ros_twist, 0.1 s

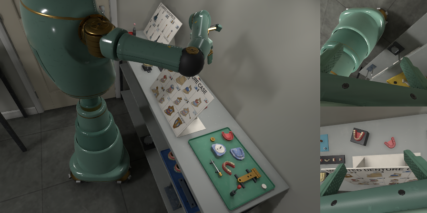R 526 -268 1225, 44 8 -89, 0 -100 -8, 110. L 112 339 894, -8 -26 -96, 96 24 -15, 110. Base. Camera -167 -865 1744, 43 54 -72, 84 -52 11

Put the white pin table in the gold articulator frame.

right_twist: {linear: {x: -0.026, y: -0.054, z: 0.024}, angular: {x: -0.21, y: 0.12, z: -0.15}}
right_gripper: {position: 0.110}
left_twist: {linear: {x: 0.000, y: 0.000, z: 0.000}, angular: {x: 0.00, y: 0.00, z: 0.00}}
left_gripper: {position: 0.110}
cmd_vel: {linear: {x: 0.000, y: 0.000}, angular: {z: 0.00}}
